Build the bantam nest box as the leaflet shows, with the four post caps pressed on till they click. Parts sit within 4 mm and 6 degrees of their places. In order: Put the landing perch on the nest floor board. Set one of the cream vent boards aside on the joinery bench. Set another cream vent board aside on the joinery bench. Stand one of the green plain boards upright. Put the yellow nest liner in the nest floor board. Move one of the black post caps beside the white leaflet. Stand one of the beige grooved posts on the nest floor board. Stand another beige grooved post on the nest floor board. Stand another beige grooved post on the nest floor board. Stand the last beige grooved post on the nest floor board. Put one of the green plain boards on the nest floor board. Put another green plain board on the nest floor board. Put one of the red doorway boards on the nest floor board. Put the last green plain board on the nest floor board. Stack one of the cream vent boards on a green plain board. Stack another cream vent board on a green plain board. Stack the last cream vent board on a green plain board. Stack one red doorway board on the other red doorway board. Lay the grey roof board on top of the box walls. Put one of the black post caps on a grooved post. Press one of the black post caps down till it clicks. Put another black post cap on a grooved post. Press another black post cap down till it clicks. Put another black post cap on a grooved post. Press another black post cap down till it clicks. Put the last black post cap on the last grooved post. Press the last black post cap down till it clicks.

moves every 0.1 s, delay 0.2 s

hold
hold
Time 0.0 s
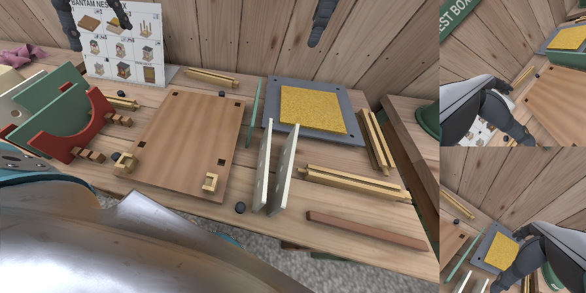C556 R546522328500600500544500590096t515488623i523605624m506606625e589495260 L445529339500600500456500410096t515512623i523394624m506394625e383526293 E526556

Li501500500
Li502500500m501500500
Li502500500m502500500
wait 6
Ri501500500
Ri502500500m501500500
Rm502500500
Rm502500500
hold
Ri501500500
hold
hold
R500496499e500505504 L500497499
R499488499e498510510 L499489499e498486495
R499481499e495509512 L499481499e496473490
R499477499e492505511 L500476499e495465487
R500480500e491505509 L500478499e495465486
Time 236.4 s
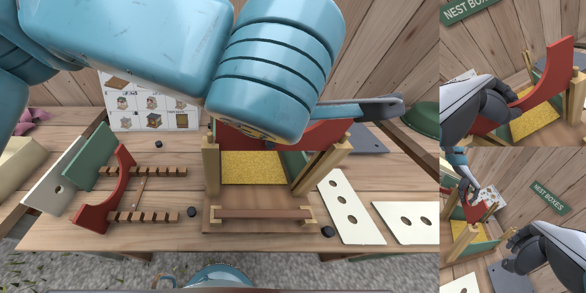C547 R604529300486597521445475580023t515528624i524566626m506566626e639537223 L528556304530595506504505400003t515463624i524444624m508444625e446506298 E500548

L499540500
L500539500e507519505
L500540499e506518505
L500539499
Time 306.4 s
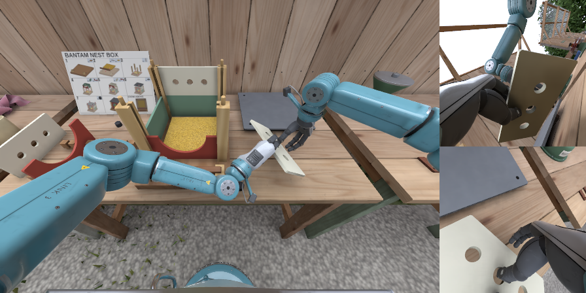C547 R564600344448584483580554524058t515510624i523583626m506583625e612545287 L547593337550539577450586488003t515463623i523445625m507444624e443567298 E500548

hold
hold
hold
R506490501 L498492503501497501500
R512480502501499500500 L496482507501493503500e501489505
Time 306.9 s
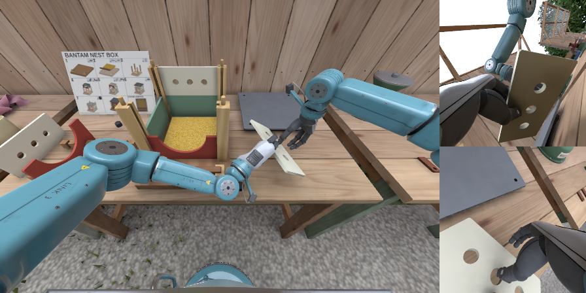C547 R565598344448584483580554524058t515510624i523583626m506583625e613544286 L547593337550539577450586488003t515463623i523445625m507444624e443567298 E500548

R517471499503495499500 L492471512502488505500i499511496m498511495e503482507
R518468494505490498500 L491465515502484506500e505480507
R516471489507486497500 L489462517502483508500e507478507
R513476486508484497500 L488462517502483508500e508477507
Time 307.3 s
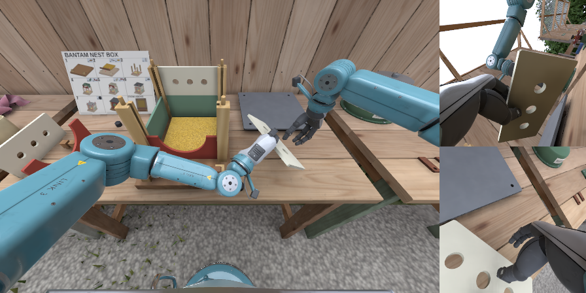C547 R569591344449584483580554527058t515510624i523583626m506583625e615541285 L544586340540540582448584485003t515463623i523445625m507444625e443563300 E500548

R510479485509483497500 L487462518501483509500e510476506
R510479485509483497500 L487463518500482509500e511477504
R510480484508483497500 L487466517499483509500e512476503
R510480484508483497500 L486468518497484510500e511475503
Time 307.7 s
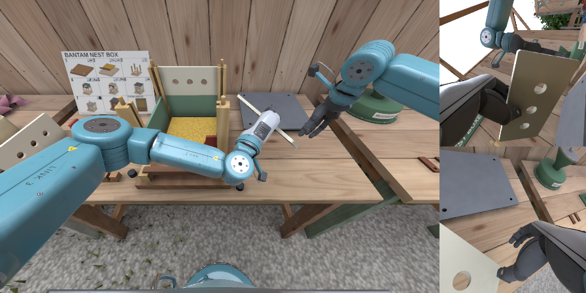C547 R575580339457588483573546550058t515510624i523583626m506583625e622537277 L538570348514541590444578473003t515463623i524445625m506444625e446553302 E500548

R510480485508483497500 L485470518495485510500e510475502
R510479485508483497500 L484471517493485510500e509475501
R510479484508483498500 L483470516491487511500e507473500
R511480484508483498500 L483469516489490511500e504472500
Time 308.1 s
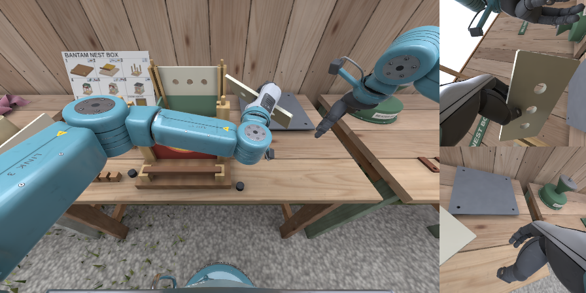C547 R580572333465592485560535572058t515510624i523583626m506583625e629535267 L531557355487545588442568456003t515463623i524445625m506444625e450543304 E500548

R511479484509483497500 L483468515487493511500
R510479484509483497500 L482469514485495511500
R510480484508483497500 L482468513484499510500
R510480484508483497500 L483469512483502509500
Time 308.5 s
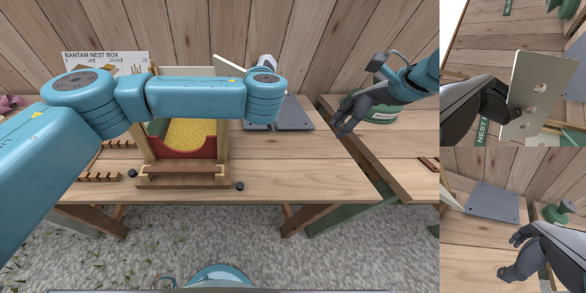C547 R585563326472595489541522588058t515510624i523583626m506583625e634533256 L523545361466554577440550438003t515463623i525445625m506444625e452532304 E500548

R510480484508483497500 L485470511484506507500
R511480484508483497500 L487471509485509506500
R511480484508483497500 L487472507487512505500t504479492m499512494
R511479484509483497500 L488473506488515504500
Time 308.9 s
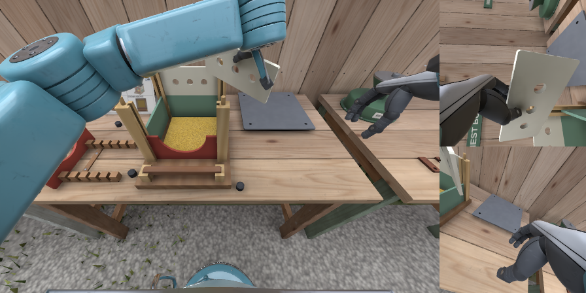C547 R589555319479598495518509598058t515510624i523583626m506583625e638533245 L516533366459566563434526430003t515463623i525445625m506444625e450521302 E500548

R511480484509483497500 L489476506490516503500
R511480484508483498500 L490480505492517502500
R511480484508483498500 L491483504494518501500
R511480484508483497500 L491487504495519500500
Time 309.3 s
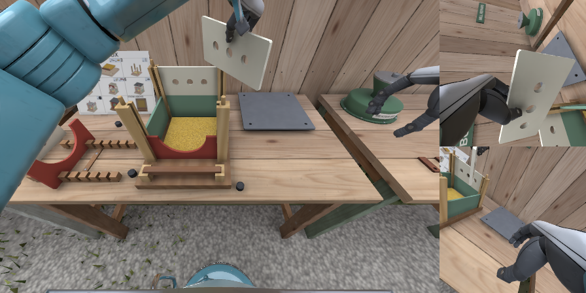C547 R594546313484599503494496600058t515510624i523583626m506583625e640533233 L511522369467575558420510441003t516463624i525445625m505445625e447515301 E500548

R511480484508483497500 L492491503497519499500
R511480484509483497500 L492495503498519498500
R511480484509484497500 L492498502499519498500
R510482485508485497500 L493500502500519498500e488506501
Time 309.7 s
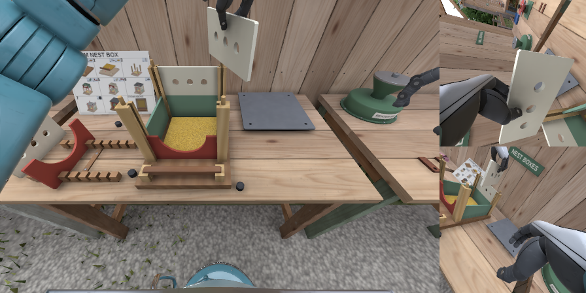C547 R599538307486598511469485594058t515510624i523583626m506583625e640534225 L509516370483579559407506464003t516463624i525445625m505445625e443515301 E500548

R508486488506487497500 L494503502501517497500
R506490492504490498500 L494508502501516497500
R503494496502495499500 L496515501500512498500
R501498498 L498518501500507500500
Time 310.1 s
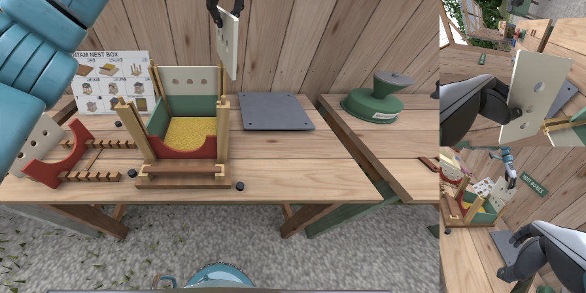C547 R603530301486597520449476583058t515510624i523583626m506583625e639535220 L506516371502580560401510490003t516463624i525445625m505445625e438517302 E500548

L499512500500503500500
Lt502478491m500510495
L500500499
hold
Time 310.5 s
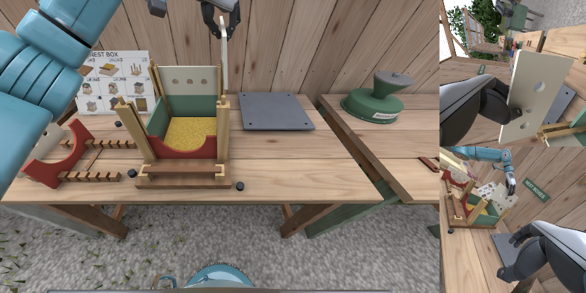C547 R604529300486597521445475580058t515510624i523583626m506583625e639535220 L505522371511579560401511503003t516463624i525445625m505445625e436523302 E500548

hold
L501501500500500502500
L501504500500501504500
L502508499500501505500
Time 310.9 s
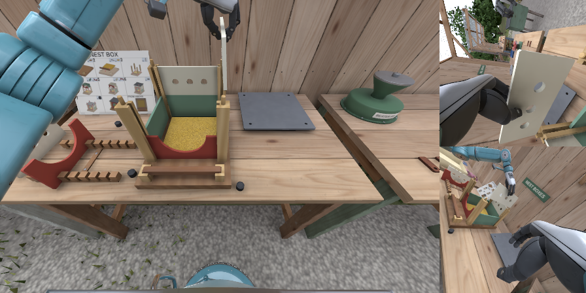C547 R604529300486597521446475580058t515510624i523583626m506583625e639535220 L505522371511579560401511503003t516463624i525445625m505445625e435523303 E500548

L501511499501501504500
L501513499
L500513500
L500508500
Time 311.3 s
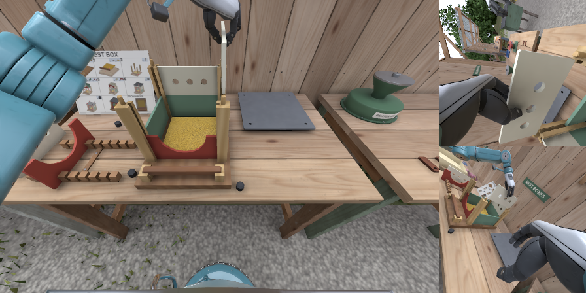C547 R603529300486597521446475580058t515510624i523583626m506583625e639535220 L506525371507580560400505504003t516463624i525445625m505445625e436524303 E500548

hold
R500500500
hold
L500500500
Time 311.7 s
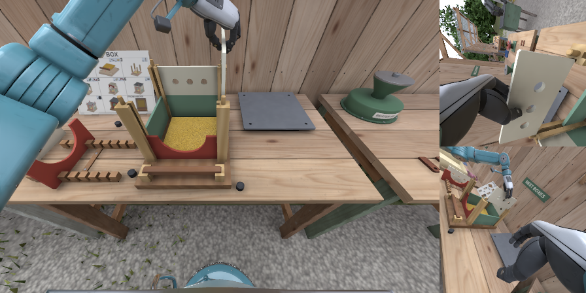C547 R604529300486597521446475580058t515510624i523583626m506583625e639535220 L506529371507579560400505504003t516463624i525445625m505445625e435526303 E500548

hold
L499501500
L499502500500499499500
hold
L500502500
L500503500
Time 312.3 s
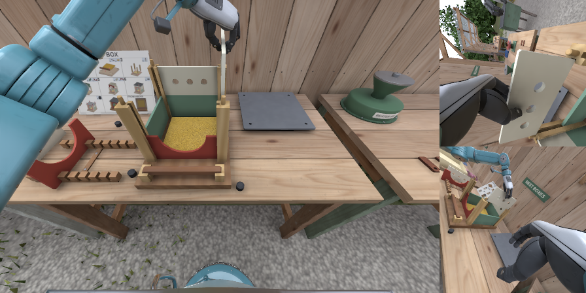C547 R603529300486597521446475580058t515510624i523583626m506583625e639535220 L506529371507579560400506504003t516463624i525445625m505445625e435527303 E500548

L500503500
hold
hold
hold
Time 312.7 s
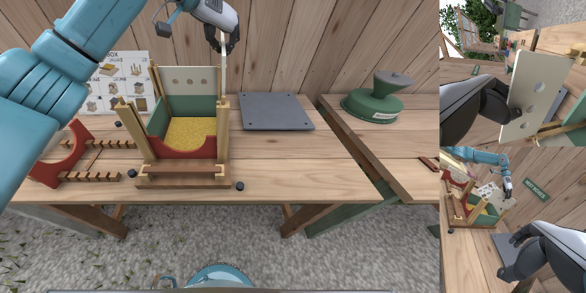C547 R603529300486597521446475580058t515510624i523583626m506583625e639535220 L506531371507579560400506503003t516463624i525445625m505445625e434528303 E500548

L500507500t501479491i497512495
L500516500
L500526500
L500531500500501500500
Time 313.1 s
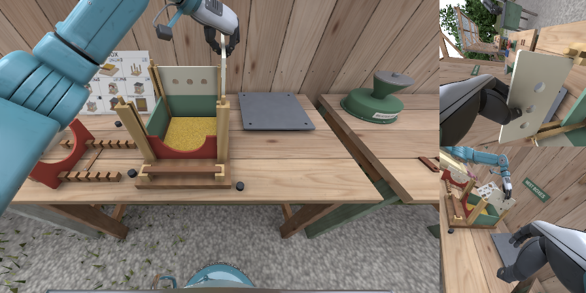C547 R603529300486597521446475580058t515510624i523583626m506583625e639535220 L506533371507579560400506503003t515463624i525445625m505445625e434528303 E500548

L500534499
L500535500
L500535500
L500532499e492516497
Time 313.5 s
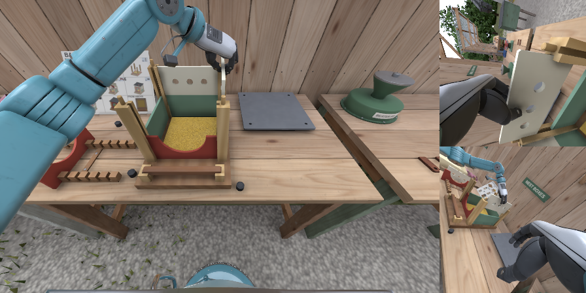C547 R603529300486597521446475580058t515510624i523583626m506583625e639535220 L506546371507579560400506504003t515463624i525445625m505445625e431537303 E500548

Re501502502 L499524499
L499515500
L501511500
L501507500
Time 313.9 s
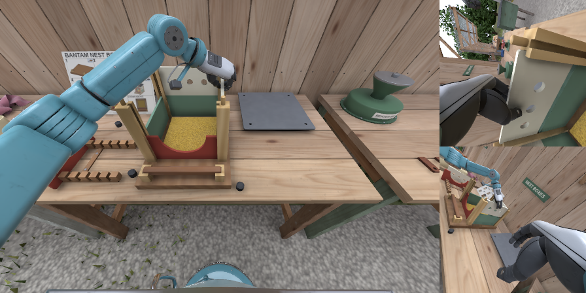C547 R603529300486597521446475580058t515510624i523583626m506583625e639536220 L506558371507579560400506504003t515463624i525445625m505445625e428544302 E500548

L500504500
hold
hold
L500501500
hold
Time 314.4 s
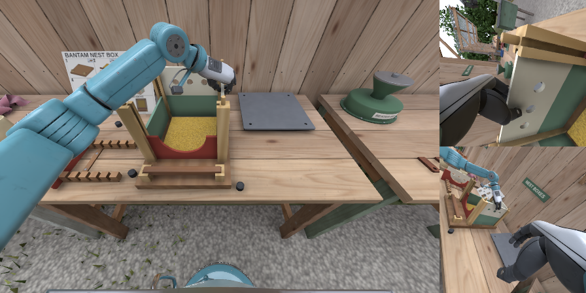C547 R603529300486597521446475580058t515510624i523583626m506583625e639536221 L506561371507579560400506504003t515463624i525445625m506445625e428546302 E500548

Lt501489496i498506497m500505497
Lt501500500i500501500m500501500
Lt500501500i500499500m500499500
Lt500501500i500498500m500498500
Lt500501500i500498500m500497500
Lt500502500i500497500m500497500
L500500500t500507500i500492500m500493500
Lt500506500m500493500
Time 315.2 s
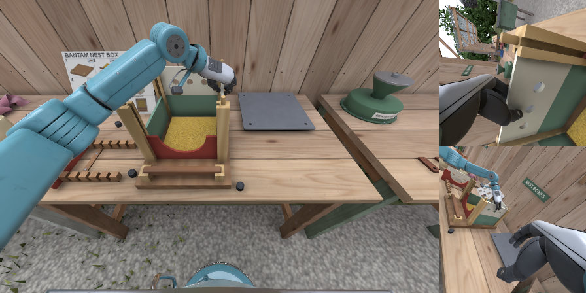C547 R603529300486597521446475580058t515510624i523583626m506583625e639536221 L506561371507580560400506504008t515466624i525443625m506442625e428546302 E500548

hold
Li499498500m501498500
L500496498
L499491494
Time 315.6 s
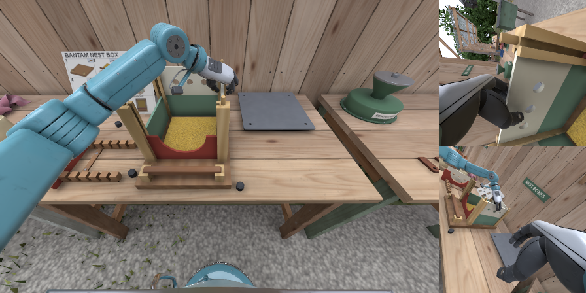C547 R603529300486597521446475580058t515510624i523583626m506583625e639536221 L506561371507580560400506504021t515472624i525435625m506435625e428546302 E500548

L498482490
L498475487
L499469488t500505500i500495500m500495500
L500467492
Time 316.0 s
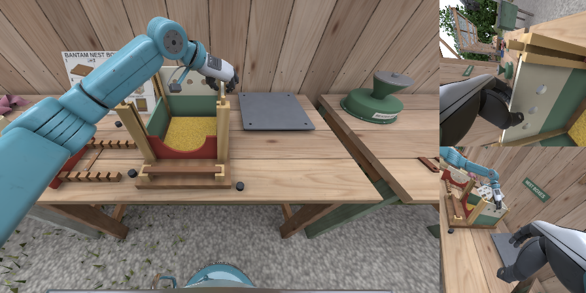C547 R603529300486597521446475580058t515510624i523583626m506583625e639536221 L505557369507579560400506504022t515472624i524435625m507435625e427545302 E500548

L500470496
L500477498i500498500m500498500
L500485499
L500493500
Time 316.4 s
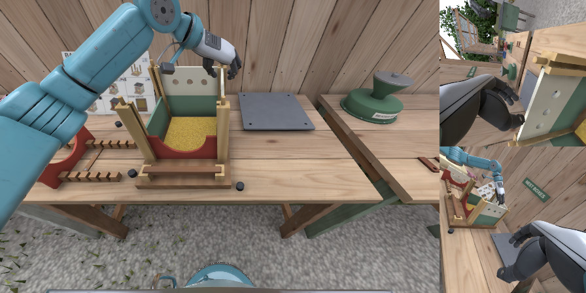C547 R603529300486597521446475580058t515510624i523583626m506583625e639536221 L505544365507579560400506504031t515476624i524430625m507430625e427538302 E500548

hold
hold
hold
hold
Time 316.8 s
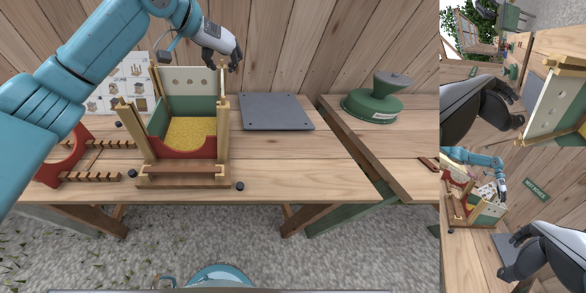C547 R603529300486597521446475580058t515510624i523583626m506583625e639536221 L505540365507579560400506504032t515477624i524429625m507429625e428535303 E500548

L500501500
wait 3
B501503500
B503510500
B506521500
B508533500
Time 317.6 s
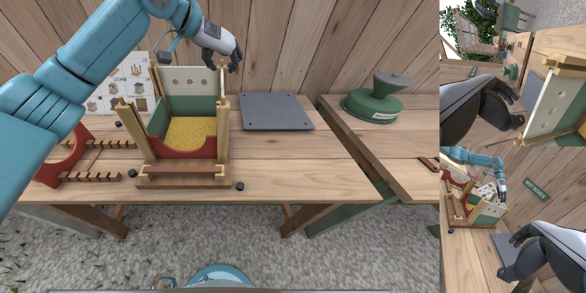C547 R603529300486597521446475580058t515510624i523583626m506583625e639536221 L505541365507579560400506504032t515477624i524429625m507429625e427536303 E500548

B511543500
B513550500
B515556500
B515561500
